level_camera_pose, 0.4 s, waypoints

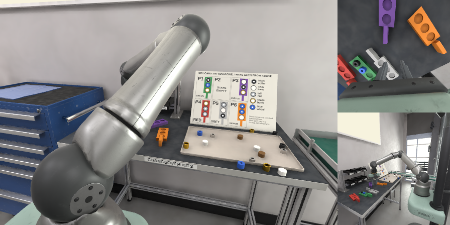R -160 313 739, 0 100 1, 73 0 -68, 35. Base. Camera 385, 0 35 94, 100 -1 0
R460578435500600501573500432035 B500500500

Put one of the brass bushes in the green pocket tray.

R493578419500600500573500432035
